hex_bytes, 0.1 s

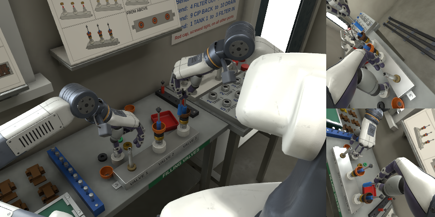R 57 431 627, -7 97 24, -99 -11 12, 0, tips 15 41 124, 24 51 125, 6 53 125, -10 42 60, -21 40 54. L -102 555 543, 0 100 0, -84 0 -54, 40, tips 15 -19 124, 24 -74 125, 6 -74 125, -10 -40 66, -21 -39 60. Base. Camera 1484, 0 61 79, 100 0 0

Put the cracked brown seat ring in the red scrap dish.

800800800800800800FFF8008008008008008008008008008008008008008008008077FE8C48008008009E98008008008008137F98008137F9800800800800800800800800800
